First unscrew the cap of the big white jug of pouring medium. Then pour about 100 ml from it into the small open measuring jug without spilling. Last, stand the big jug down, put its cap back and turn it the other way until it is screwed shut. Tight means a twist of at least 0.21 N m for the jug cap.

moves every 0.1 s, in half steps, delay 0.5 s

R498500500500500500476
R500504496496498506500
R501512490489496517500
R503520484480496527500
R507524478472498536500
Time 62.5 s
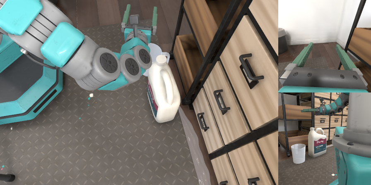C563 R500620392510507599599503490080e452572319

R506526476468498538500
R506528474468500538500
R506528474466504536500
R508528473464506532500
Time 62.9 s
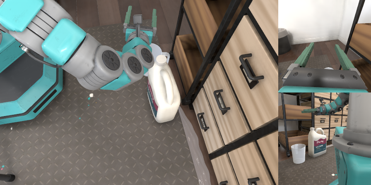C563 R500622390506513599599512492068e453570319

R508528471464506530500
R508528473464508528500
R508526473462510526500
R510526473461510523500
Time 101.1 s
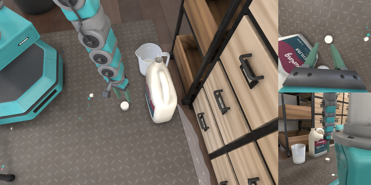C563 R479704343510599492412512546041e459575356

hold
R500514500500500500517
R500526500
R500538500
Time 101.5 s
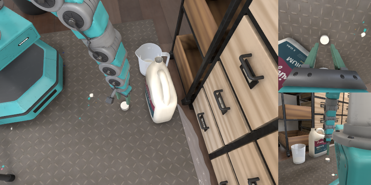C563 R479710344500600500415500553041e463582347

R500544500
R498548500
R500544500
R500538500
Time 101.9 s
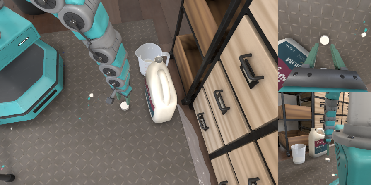C563 R479712344500600500415500553041e463583347

R500530500
R500520500
R500512500
R500506500
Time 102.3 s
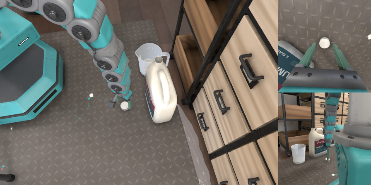C563 R479723344499600500415499553058e465594347

hold
hold
R500500500500500498460
R500502500500500498460
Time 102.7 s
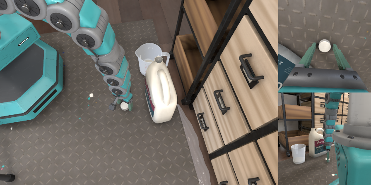C563 R479727344500600500415500553058e466598346

R500502500500500500460
R502500500
R502500500500500500460
R500500500500500500460
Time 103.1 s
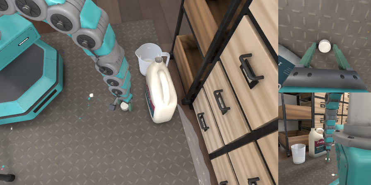C563 R479728344500600500415500553058e466598346

R498500500500500500490
R500500500500500500490
R500498500500500500490
R500480500500496500500
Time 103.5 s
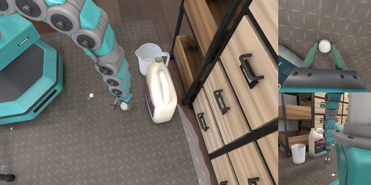C563 R479728344500600500415500553041e466599346

R500456502500490500500
R500428500500478500500
R498410500500468500500
R498400500500464502500
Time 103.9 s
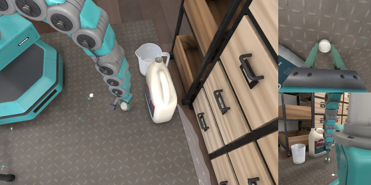C563 R479728344500600500415500553040e466598346

R498402500500464502500
R502400498500464502500
R500400498500462502500
R500400500500462502500
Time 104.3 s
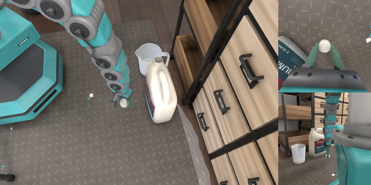C563 R479716344501600500409501542040e464589347

R498402500500464502500
R498400500500464502500
R500400500500462502500
R508402503500462502500
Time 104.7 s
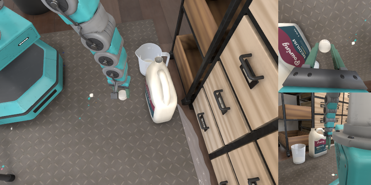C563 R479694344501600500401501516040e459569347

R517406509500464502500
R533414518500464502500
R554428527500464502500
R570448536500462502500
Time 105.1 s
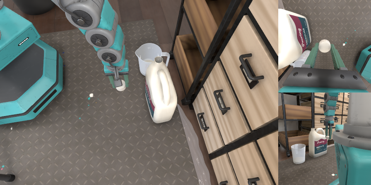C563 R479669344501600500401501485040e448546346

R581468541500462500500
R587486545500464500500
R589494546500464498500
R581498541500468496500
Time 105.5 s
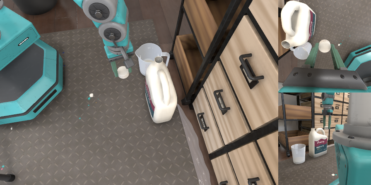C563 R485652347501600500408501462040e444536347

R566502534500474498500
R550508525500482498500
R529516516500490498500
R516510507
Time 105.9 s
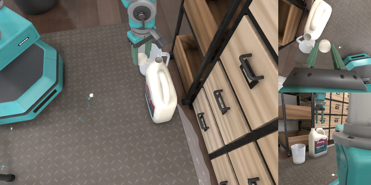C563 R502645356499600500422499438040e452537355

hold
hold
hold
hold
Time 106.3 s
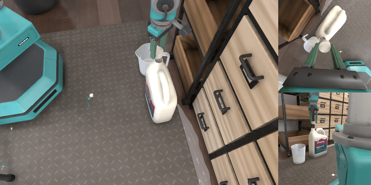C563 R516646363500600500434500425040e463546364

R498500500
R498502500
hold
hold
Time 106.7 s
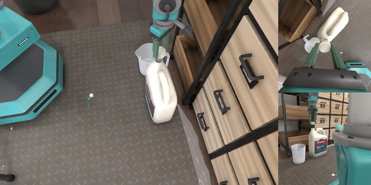C563 R516646363500600500434500425040e463546364

hold
R498512500
R498524500
R498532500
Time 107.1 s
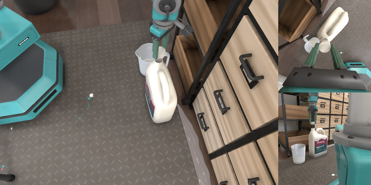C563 R516647363500600500434500425040e463546364

R498534500
R500530500
R500524500
R500518500
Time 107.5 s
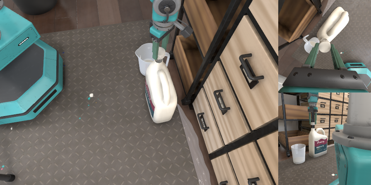C563 R516649363500600500434500425040e464548364

R500516500
R502516500
R502514500
R500510498500504498500
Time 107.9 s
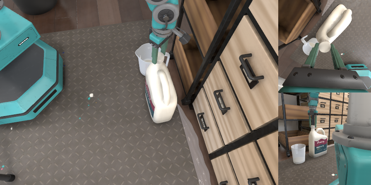C563 R516656363500600500434500425040e465552364

R500508498500512498500
R500508498500540500500
R500508498500570498500
R498508498500592498500
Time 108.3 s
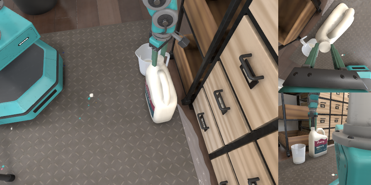C563 R516659363500600500434500425040e466554364

R498508498500606498500
R498508498500610498500
R500508498500610500500
R500508498500612500500
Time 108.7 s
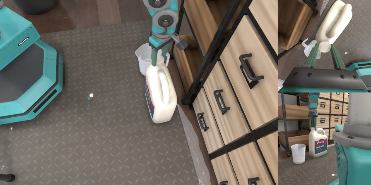C563 R516659363500600500420500440040e466555365

R498508498500612498500
R498508496500610498500
R498508496500610498500
R498508498500612500500
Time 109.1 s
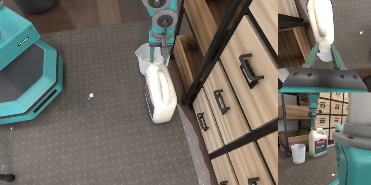C563 R516660363500600500401500513040e466554365

R498508498500612500500
R498508498500610500500
R498508498500610500500
R498510498500610500500
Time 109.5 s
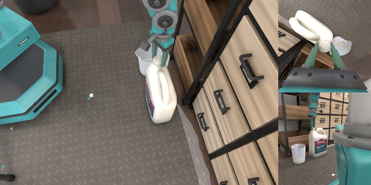C563 R516660363500600500442500582040e466555364

R498510498500612500500
R498510498500612500500e498512504
R498512498500610502500e496514504
R496512500500602502500e500514506
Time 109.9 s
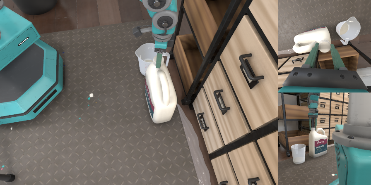C563 R516660363500600501531499595040e466555364

R496514498502592500500
R498514498502580502500
R498516498502570502500
R498516498502562502500
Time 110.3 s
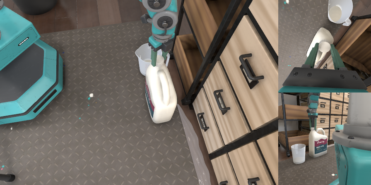C563 R517660363500600501586499551040e466555364

R498518498502558502500
R498518498502554502500
R496518498500548502500
R498518498500542502500
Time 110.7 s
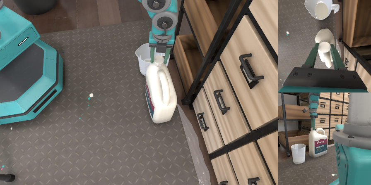C563 R516660363500600501599500488040e465557365

R498518498500538502500
R498518498500530502500
R498518498500522502500
R498518498500514502500
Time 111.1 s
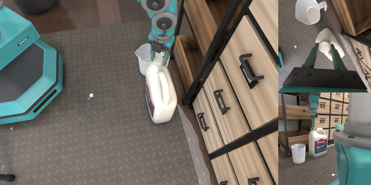C563 R516660363501600502586500450040e465557365

hold
R496518498500506502500
hold
R498516498500506502520
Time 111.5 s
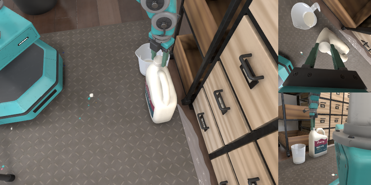C563 R516660363501600502572501431040e465558365

R498510496498504502500
R498504496496504500500
R498498498
R498492500
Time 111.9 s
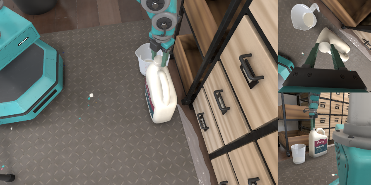C563 R516660363501600502571501429040e465558365

hold
R500496500
R500488500
R500476500
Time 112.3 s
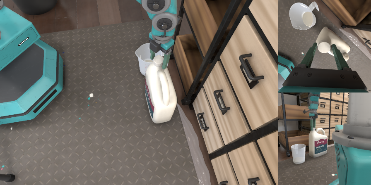C563 R516661363500600500570500428060e465558366

R500460500500498498500
R500446500500494498500
R496434500498484494500
R492428499497476490500
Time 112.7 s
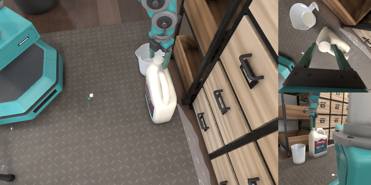C563 R516660363500600500569500428060e465557365

R486426499499472488500
R480432499499472488500
R478442501497476490500
R476458502498482494500
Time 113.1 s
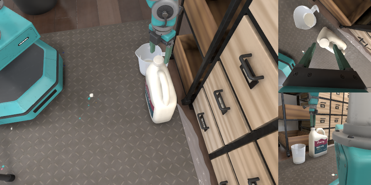C563 R516650363502600500572498430060e462551365

R486478501
R494496500502498500500
hold
hold
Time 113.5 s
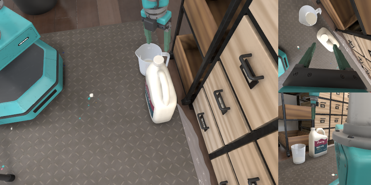C563 R513633363513599499585489448060e450533361

hold
hold
hold
hold
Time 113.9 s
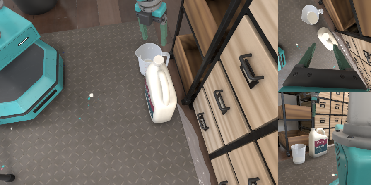C563 R511630363514599499586487451060e448531359

hold
hold
hold
hold
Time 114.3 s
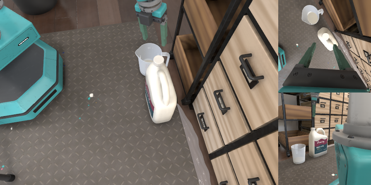C563 R511630363514599500586488451060e448531359

hold
hold
hold
hold
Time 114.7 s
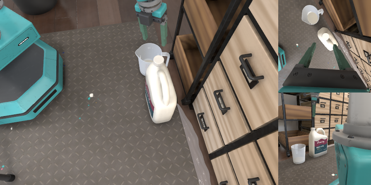C563 R511630363514599500586488451060e448531359

hold
hold
hold
hold
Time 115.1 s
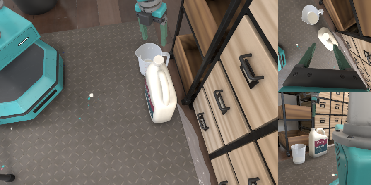C563 R511630363514599500586488451060e448531359

done
